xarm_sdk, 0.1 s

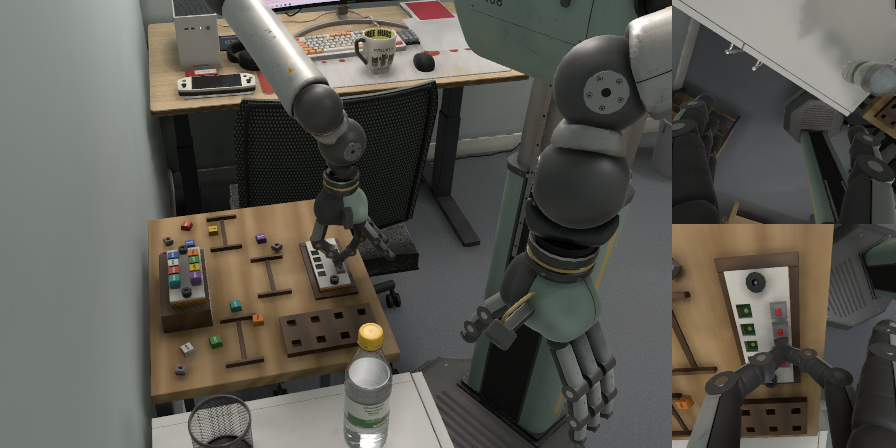R 318 -171 859, 1 0 -100, -89 46 -1, 0, tips 0 -6 142, 23 90 139, 0 4 145, -23 89 140. L 482 309 1095, 0 0 -100, 0 -100 0, 126, tips 0 76 145, 23 -74 147, 0 -74 147, -23 -74 147. Camera 935 525 1629, -53 -60 -60, -76 65 1
right.set_servo_cartesian([317.5, -171.3, 858.5, -179.5, -0.1, -117.1])
right.set_gripper_position(0)
right.move_thumb(0.0, -6.4, 142.3)
right.move_index(23.0, 90.2, 139.1)
right.move_middle(0.0, 4.1, 144.8)
right.move_ring(-23.0, 89.3, 139.7)
left.set_servo_cartesian([482.2, 309.3, 1095.3, 179.9, 0.0, 0.0])
left.set_gripper_position(850)
left.move_thumb(0.0, 75.7, 144.9)
left.move_index(23.0, -74.1, 146.5)
left.move_middle(0.0, -74.1, 146.5)
left.move_ring(-23.0, -74.1, 146.5)

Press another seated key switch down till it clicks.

right.set_servo_cartesian([316.2, -171.6, 853.1, -179.9, -0.3, -117.2])
right.move_thumb(0.0, -3.4, 142.3)
right.move_index(23.0, 97.5, 133.9)
right.move_middle(0.0, -1.7, 142.7)
right.move_ring(-23.0, 97.5, 133.6)
left.set_servo_cartesian([483.9, 309.1, 1094.7, 179.9, 0.1, 0.1])
